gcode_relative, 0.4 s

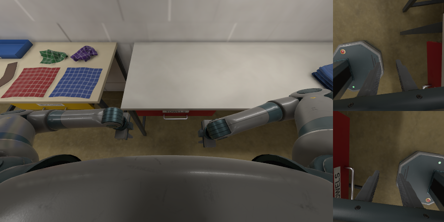R 309 -205 851, 15 0 -99, -99 1 -15, 48. L 331 214 864, 7 0 -100, 100 0 7, 39. Base. Head 0 62. Camera 119 0 1547, 47 0 -88, 0 -100 0

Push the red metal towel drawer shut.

M2
